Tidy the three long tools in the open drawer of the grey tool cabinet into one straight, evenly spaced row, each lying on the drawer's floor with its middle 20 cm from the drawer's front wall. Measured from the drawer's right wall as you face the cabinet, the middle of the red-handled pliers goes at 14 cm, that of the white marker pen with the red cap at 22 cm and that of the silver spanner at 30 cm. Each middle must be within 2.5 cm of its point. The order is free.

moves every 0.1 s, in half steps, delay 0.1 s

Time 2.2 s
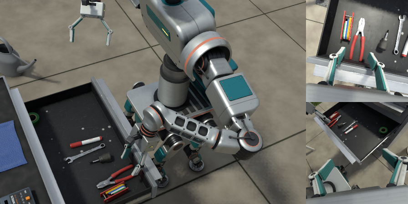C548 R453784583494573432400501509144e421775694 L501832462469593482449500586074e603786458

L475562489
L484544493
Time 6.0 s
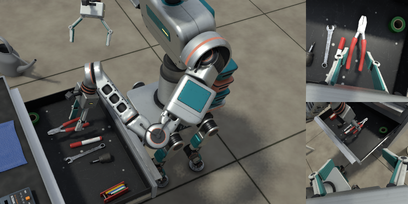C548 R452784583494573432400501509144e421775694 L439829515469593483453501588054e520803482

L460562542
L481560518
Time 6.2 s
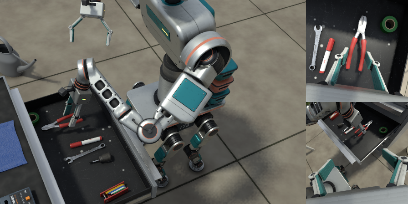C548 R452784583494573432400501509144e421775694 L434834520469593483453501588054e517807487

L495544503
L502530499
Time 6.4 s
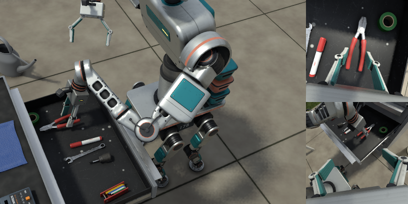C548 R452784583494573432400501509144e421775694 L432839522469593483453500588054e518810489

L502516499
L502510499500500500523
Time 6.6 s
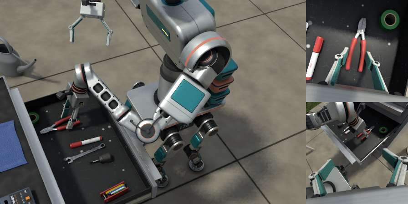C548 R452784583494573432400501509144e421775694 L432841522468593483454500589054e519811489

hold
hold
